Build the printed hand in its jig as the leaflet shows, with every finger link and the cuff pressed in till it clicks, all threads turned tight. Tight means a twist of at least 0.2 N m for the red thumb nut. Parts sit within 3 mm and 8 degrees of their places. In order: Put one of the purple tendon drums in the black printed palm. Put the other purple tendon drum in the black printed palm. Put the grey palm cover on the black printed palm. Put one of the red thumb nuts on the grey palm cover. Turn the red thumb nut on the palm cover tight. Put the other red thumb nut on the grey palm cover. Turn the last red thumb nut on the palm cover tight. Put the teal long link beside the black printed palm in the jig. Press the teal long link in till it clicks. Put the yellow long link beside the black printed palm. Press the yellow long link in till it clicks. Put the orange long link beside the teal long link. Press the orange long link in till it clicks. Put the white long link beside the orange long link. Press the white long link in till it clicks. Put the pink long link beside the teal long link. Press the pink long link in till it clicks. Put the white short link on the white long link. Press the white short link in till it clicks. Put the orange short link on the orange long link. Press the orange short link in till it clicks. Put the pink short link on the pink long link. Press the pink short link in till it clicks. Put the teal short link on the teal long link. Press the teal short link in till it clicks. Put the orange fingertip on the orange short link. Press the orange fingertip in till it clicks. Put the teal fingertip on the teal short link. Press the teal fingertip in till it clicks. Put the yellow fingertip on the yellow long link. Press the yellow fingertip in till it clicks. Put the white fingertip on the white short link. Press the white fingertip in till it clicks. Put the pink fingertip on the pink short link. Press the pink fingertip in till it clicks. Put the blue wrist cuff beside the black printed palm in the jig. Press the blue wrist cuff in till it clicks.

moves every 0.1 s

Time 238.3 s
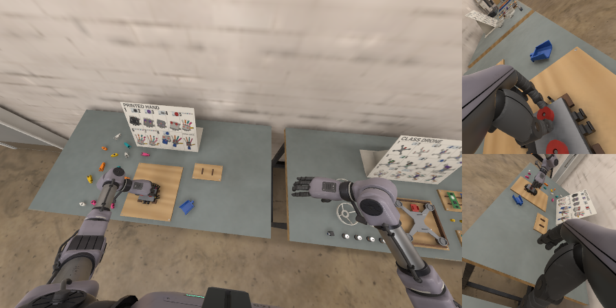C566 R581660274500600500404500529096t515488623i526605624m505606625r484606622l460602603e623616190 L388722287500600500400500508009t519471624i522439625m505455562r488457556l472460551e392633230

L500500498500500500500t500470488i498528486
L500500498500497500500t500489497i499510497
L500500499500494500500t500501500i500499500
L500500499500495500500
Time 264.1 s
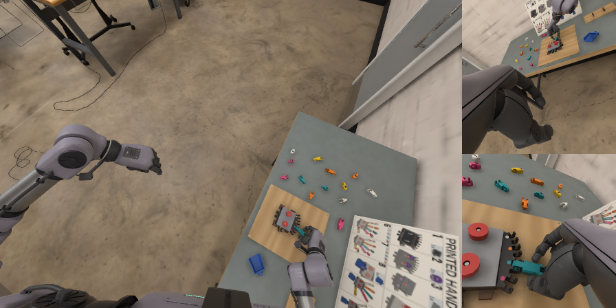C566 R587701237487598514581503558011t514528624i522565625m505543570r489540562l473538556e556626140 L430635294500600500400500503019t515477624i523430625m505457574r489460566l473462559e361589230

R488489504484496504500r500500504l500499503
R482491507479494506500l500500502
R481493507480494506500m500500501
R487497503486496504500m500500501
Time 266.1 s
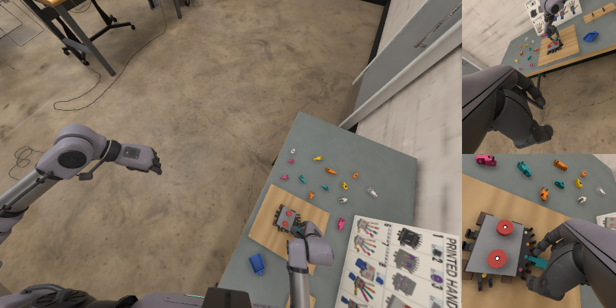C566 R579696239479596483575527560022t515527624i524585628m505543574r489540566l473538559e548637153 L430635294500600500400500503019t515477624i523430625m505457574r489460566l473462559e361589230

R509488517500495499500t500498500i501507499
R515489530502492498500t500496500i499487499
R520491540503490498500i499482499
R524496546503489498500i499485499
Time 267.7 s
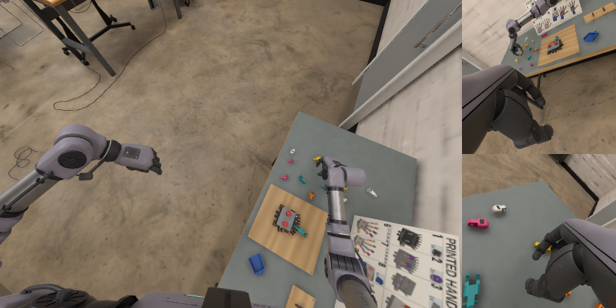C566 R620693315498600494521506598018t515523624i522569625m505543574r489540566l473538559e588643215 L430635294500600500400500503019t515477624i523430625m505457574r489460566l473462559e361589230

R524501546504488499500
R521500540504489499500
R517500532504492499500
R511501521502495499500
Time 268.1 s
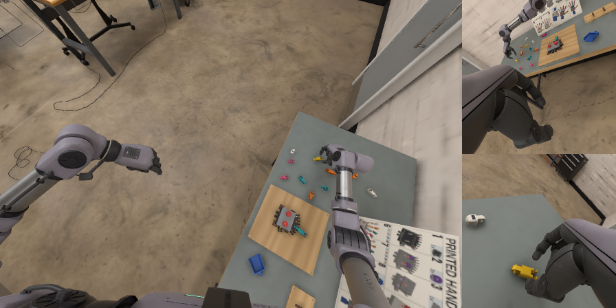C566 R628693331500600499508501600018t515523624i522569625m505543574r489540566l473538559e591636234 L430635294500600500400500503019t515477624i523430625m505457574r489460566l473462559e361589230

R505502512501497499500
hold
hold
hold
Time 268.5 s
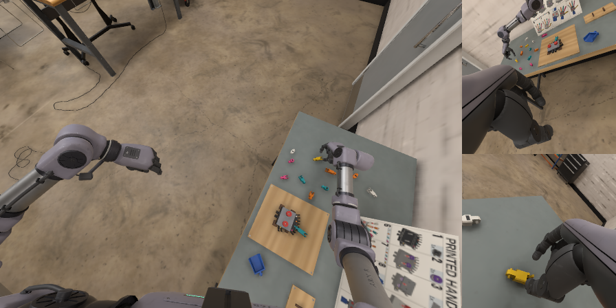C566 R629693333500600500506500600018t515523624i522569625m505543574r489540566l473538559e591634238 L430635294500600500400500503019t515477624i523430625m505457574r489460566l473462559e361589230

hold
R500508500
R501517500
R500524500
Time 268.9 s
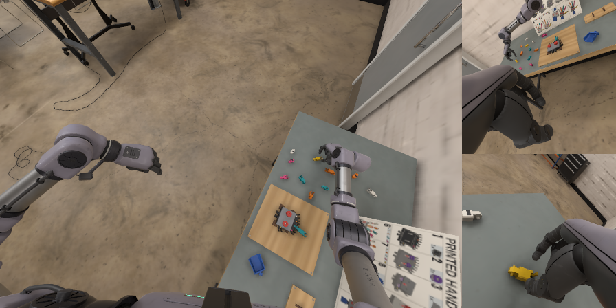C566 R629698333500600500506500600018t515523624i522569625m505543574r489540566l473538559e591633239 L430635294500600500400500503019t515477624i523430625m505457574r489460566l473462559e361589230

R500524500i500499500
R500518500t500503500i500496500
R500511500
Rt500504500i500496500
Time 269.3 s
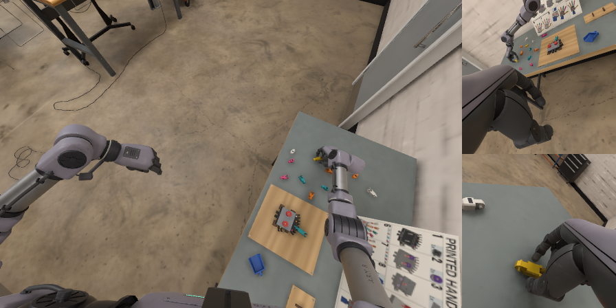C566 R629705333500600500506500600014t515526624i522566625m505543574r489540566l473538559e589632243 L430635294500600500400500503019t515477624i523430625m505457574r489460566l473462559e361589230

R500502500t500503500i500496500
Rt500503500i500496500
Rt500503500i500496500
Rt500503500i500496500
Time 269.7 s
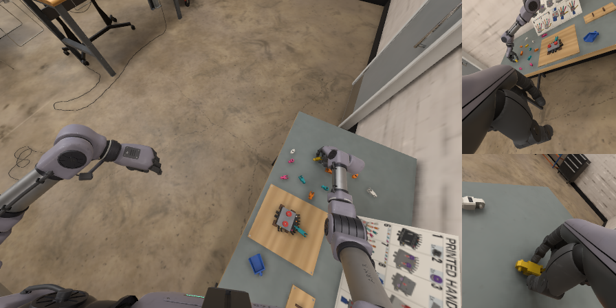C566 R629705333500600500506500600008t515529624i522561625m505543574r489540566l473538559e589632243 L430635294500600500400500503019t515477624i523430625m505457574r489460566l473462559e361589230

Rt500503500i500496500
Rt500503500i500495500
R500498500i500497499
R500490499t501508498i500492497m500500497r500500498l500500498
R500480497500501500500t501514496i499488495r500500497
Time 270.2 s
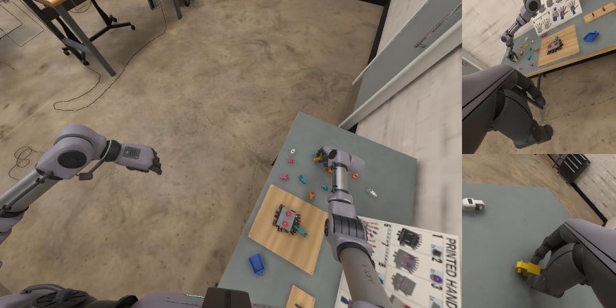C566 R629703333500600500506500600006t515530624i521559625m505544574r489540565l473538559e590633242 L430635294500600500400500503019t515477624i523430625m505457574r489460566l473462559e361589230

R498473490499505500500i499488495m500500497l500500497
R494471480497511500500t502514496i499487495m500500497r500500497
R490479467496518501500i499486495m500500497r500500497l500500498
R488489457494524501500i499487495m500500497l500500498
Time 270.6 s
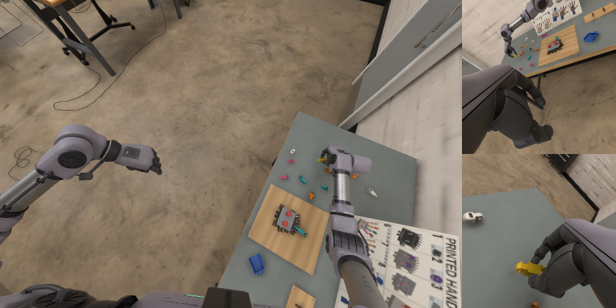C566 R627692325500600497521503598004t514531624i521558625m505544569r489540561l473538556e590639229 L430635294500600500400500503019t515477624i523430625m505457574r489460566l473462559e361589230

R486495450493528501500t504514496m500500497r500500497l500500498
R484497448493529501500
R485499448493529502500m500500497r500501497l500501498
R486499448493530503500
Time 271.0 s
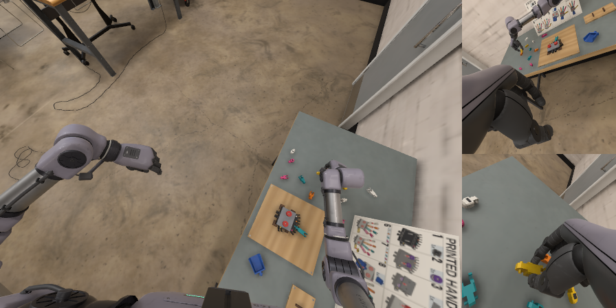C566 R621690303495599489557512581005t514531624i521558625m505544566r489540558l473538554e586645211 L430635294500600500400500503019t515477624i523430625m505457574r489460566l473462559e361589230

R486498447493530504500m500500497r500501498l500501498
R486498447494529505500
R486499447494529505500
R487499447494529505500m500501499r500502499l500501499
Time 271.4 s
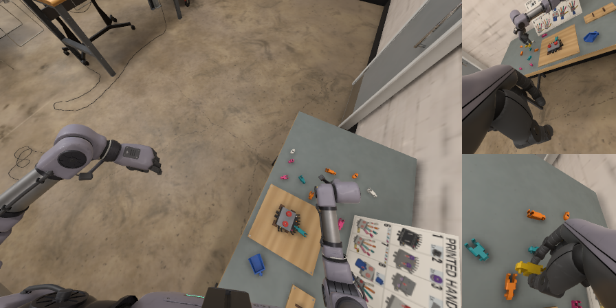C566 R614689281484598486585521549005t514531624i521558625m505544564r488541556l473539552e584646196 L430635294500600500400500503019t515477624i523430625m505457574r489460566l473462559e361589230

R488499452495527505500
R490499459496523505500
R493499471497516504500
R495500482498509503500
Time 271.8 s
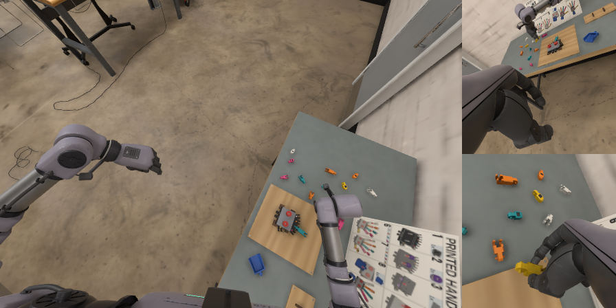C566 R609689264473596489594528518005t514531624i521558625m505545563r488543556l472540551e585644184 L430635294500600500400500503019t515477624i523430625m505457574r489460566l473462559e361589230

R498500492498504502500
hold
hold
R500500500500500500500
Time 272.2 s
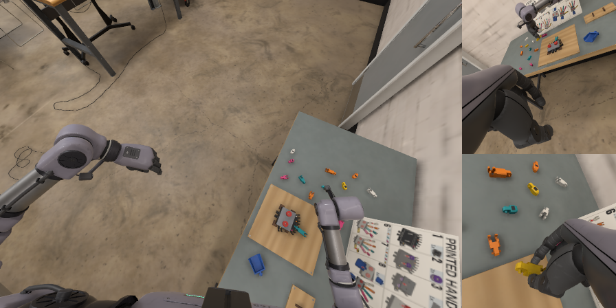C566 R609688262471595488594530514005t514531624i521558625m505545563r488543556l472540551e586643183 L430635294500600500400500503019t515477624i523430625m505457574r489460566l473462559e361589230

B500500499
B501506494
B502516484
B504529472
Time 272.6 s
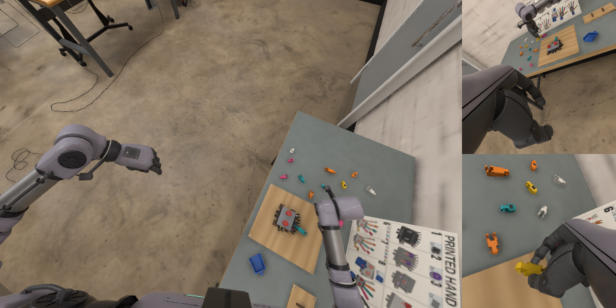C566 R609688262471595488594530514005t514531624i521558625m505545563r488543556l472540551e586643183 L430635294500600500400500503019t515477624i523430625m505457574r489460566l473462559e361589230

B507540461
B509550451
B511558443
Rt505514496l500501499 B511562439
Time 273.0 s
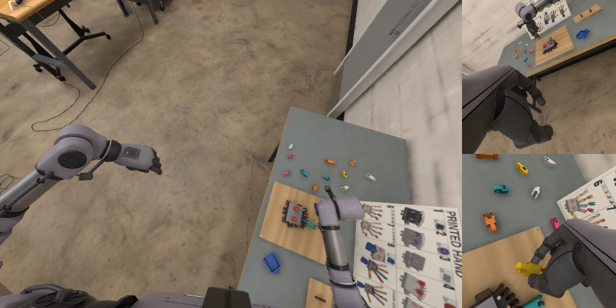C566 R609688262471595488594530514005t514531624i521558625m505545563r488543556l472540551e586643183 L430635294500600500400500503019t515477624i523430625m505457574r489460566l473462559e361590230

B512566435
B513567434
B513565435
B512561439
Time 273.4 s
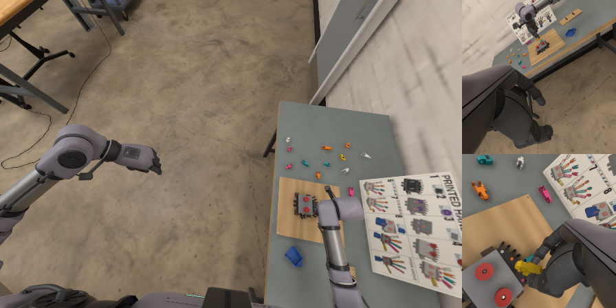C566 R609689262471595488594530514005t516531624i521558625m505545563r488543556l472541550e586643182 L430635294500600499400500503019t515477624i523430625m505457574r489460566l473462559e362590230

B510554447
B508547454
B507537463
B505526474
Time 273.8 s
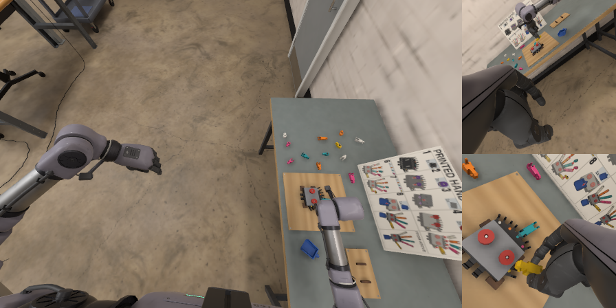C566 R608689262471595489594530514005t516531624i521558625m505545563r488543556l472541550e586643182 L430634294500600499400500503019t515477624i523430625m505457574r489460566l473462559e362590230

Rt502515496 B502514486
hold
hold
hold
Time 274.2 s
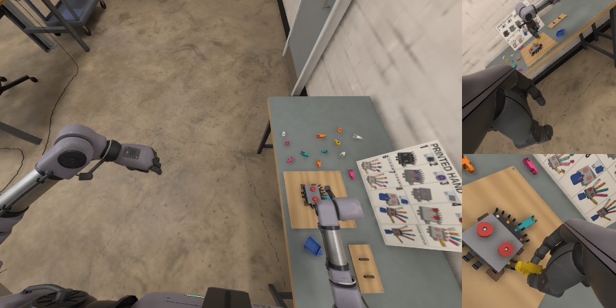C566 R609688262471595488594530514005t515531624i521558625m505545563r488543556l472541550e586643183 L430635294500600499400500503019t515477624i523430625m505457574r489460566l473462559e361589230

hold
hold
hold
hold
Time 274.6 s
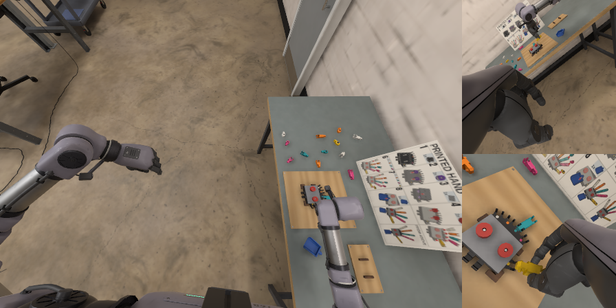C566 R609688262471595488594530514005t515531624i521558625m505545563r488543556l472541550e586643183 L430635294500600500400500503019t515477624i523430625m505457574r489460566l473462559e361589230

R500509499
R500517498500501500500
R500522497
R501520498500501500500
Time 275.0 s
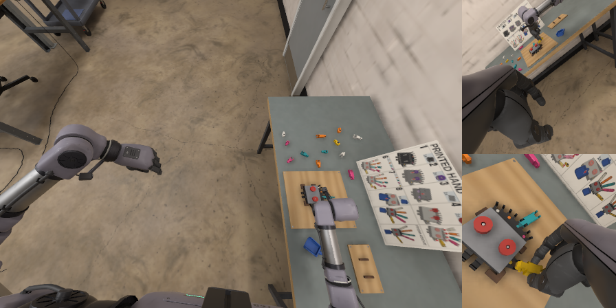C566 R609695261471595488594530513005t515532624i521558625m505545563r488543556l472541550e584644182 L430635294500600500400500503019t515477624i523430625m505457574r489460566l473462559e361589230

R501512499
hold
hold
hold
R501500500
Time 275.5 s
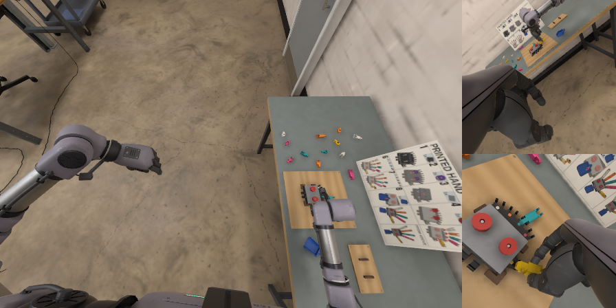C566 R609697261471595489594530513005t515532624i521558625m505545563r488543556l472541550e582644182 L430635294500600500400500503019t515477624i523430625m505457574r489460566l473462559e361589230

R501501501
R502501501500499500500
R502501502
R501503501
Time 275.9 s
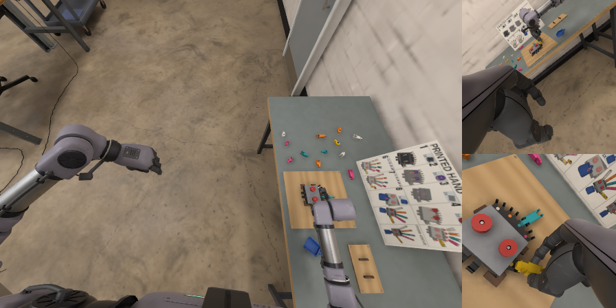C566 R610698262471595488594530514005t515532624i521558625m505545563r488543556l472541550e583644183 L430635294500600500400500503019t515477624i523430625m505457574r489460566l473462559e361589230

R500504500
R500504500
hold
R501501501500500499500
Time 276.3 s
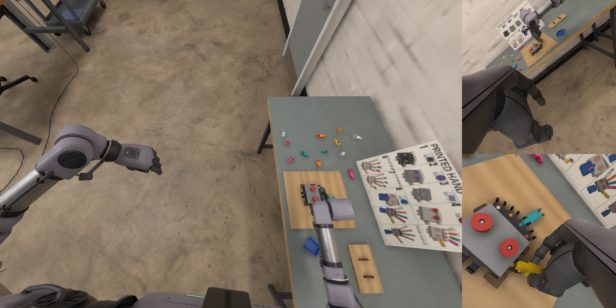C566 R610699262471595488594530514005t515532624i521558625m505545563r488543556l472541550e582645183 L430635294500600500400500503019t515477624i523430625m505457574r489460566l473462559e361589230

R501501501501500497500
R499502500504500492500
R497503498506500486500
R495504497507500484500
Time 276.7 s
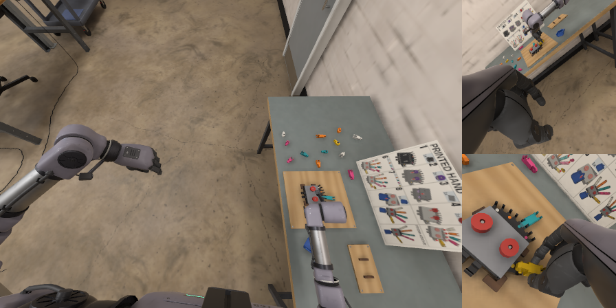C566 R610700262485599494598516515005t514531624i521558625m505545563r488543556l472541550e576646181 L430635294500600500400500503019t515477624i523430625m505457574r489460566l473462559e361589230

R495505498507500484500
R496505498505500488500
R497505499503500493500
R499504500
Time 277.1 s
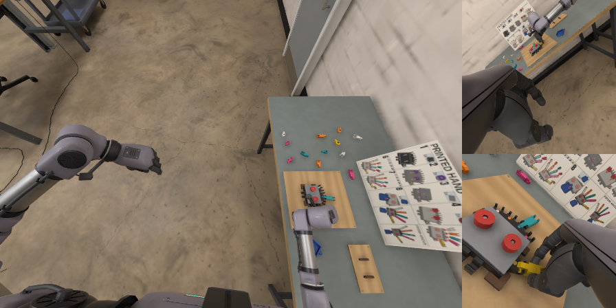C566 R609702261499600500599501516005t515532624i521558625m505545563r488543556l472541550e565648178 L430635294500600500400500503019t515477624i523430625m505457574r489460566l473462559e361589230

hold
R500500500
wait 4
R501500500
hold
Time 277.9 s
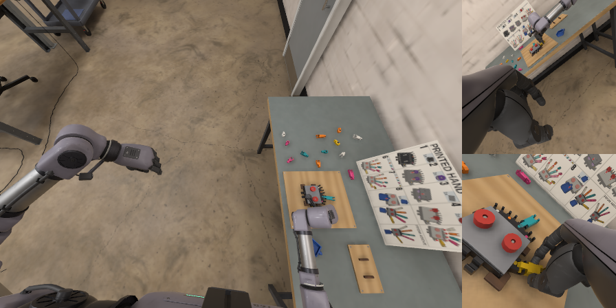C566 R609702261499600500599501516005t515532624i521558625m505545563r488543556l472541550e565648178 L430635294500600500400500503019t515477624i523430625m505457574r489460566l473462559e361589230

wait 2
Rt502507498i500493498
Rt500499500i500499500
Ri500501500
hold
Rt501500500i500501500
Rt500499500i500501500
Rt500495500i500505500
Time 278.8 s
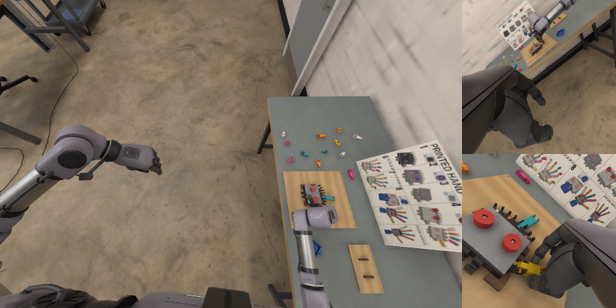C566 R609702261499600500599501516008t515529624i522561626m505545563r488543556l472541550e565648178 L430635294500600500400500503019t515477624i523430625m505457574r489460566l473462559e361589230

hold
Rt500497500m500500502r500499502l500499501
Rt501500500i500502500m500499506r500499505l501498505
R500498500t500501500r500499505l501498506
